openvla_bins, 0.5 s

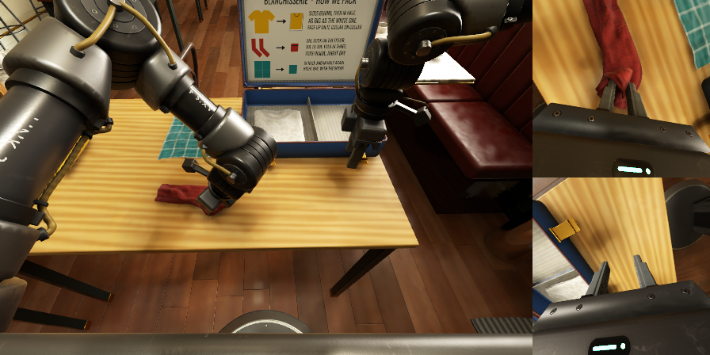R 199 -52 529, 0 62 79, -16 77 -61, 43. L -145 55 620, -38 28 88, 59 -66 47, 20. Base. Head 0 52. Camera 557, 0 -61 -79

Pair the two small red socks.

128 128 128 128 128 128 99 128 129 128 128 128 129 19 128 128 128 128 128
